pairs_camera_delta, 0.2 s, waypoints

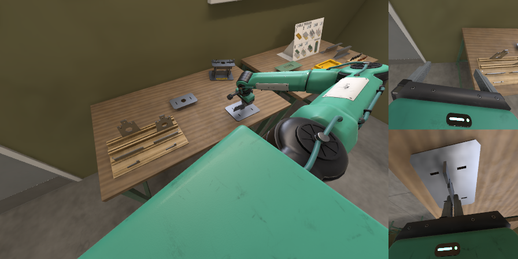R 324 -165 838, 31 39 86, -48 -72 50, 5. L -598 132 309, -26 -22 94, 95 -21 22, 110. Base. Head -41 54. Camera 627, 0 -59 -81

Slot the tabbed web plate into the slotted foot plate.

R: position x=+1 y=+2 z=+2 rotation rx=+1.4 ry=+0.9 rz=-1.3 grip=-5 | L: position x=+0 y=+0 z=+0 rotation rx=+0.1 ry=+0.0 rz=+0.0 | base forward=+0 left=+0 turn_left=+0.0
